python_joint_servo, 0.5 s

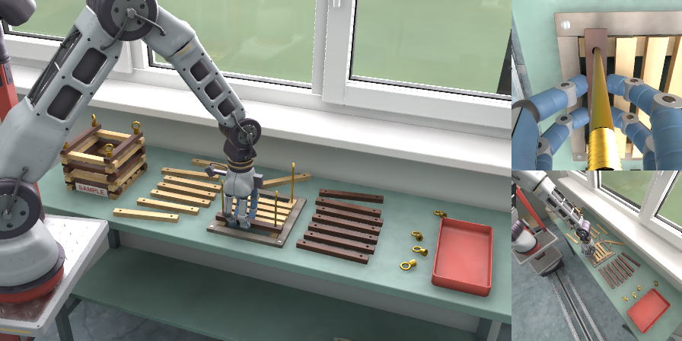R joints -36 34 114 0 31 -43, 720 301 753, 0 1 -100, 19 98 1, 12, tips 18 -14 146, 18 15 146, -18 14 146, -18 -14 146. Torso joints 296. Base. Camera 932 -828 1584, -13 85 -52, 99 16 0
arm.servo_j([-0.636, 0.600, 1.991, 0.006, 0.543, -0.752])
arm.gripper.move(0.012)
arm.move_thumb(0.018, -0.014, 0.146)
arm.move_index(0.018, 0.015, 0.146)
arm.move_middle(-0.018, 0.014, 0.146)
arm.move_ring(-0.018, -0.014, 0.146)
torso.move(0.296)
base.move(0.000, 0.000, 0.000)

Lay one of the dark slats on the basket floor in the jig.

arm.servo_j([-0.637, 0.601, 1.990, 0.004, 0.542, -0.750])
arm.gripper.move(0.016)
arm.move_thumb(0.018, -0.017, 0.146)
arm.move_index(0.018, 0.017, 0.146)
arm.move_middle(-0.018, 0.016, 0.146)
arm.move_ring(-0.018, -0.015, 0.146)
